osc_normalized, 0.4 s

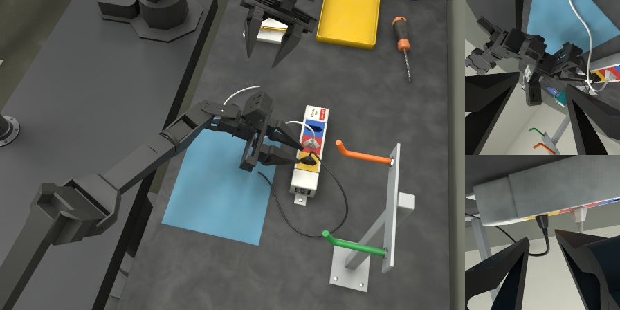R 504 46 72, 95 -5 -30, 4 100 -5, 30. L 402 176 191, -14 -84 -53, 89 13 -44, 52. Camera 496 -371 789, -15 47 -87, 97 24 -3

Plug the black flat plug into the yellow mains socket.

[-0.358, 0.026, 0.353, 0.010, -0.006, 0.017, 0.00, 0.000, 0.000, 0.000, 0.000, 0.000, 0.000, -0.57]
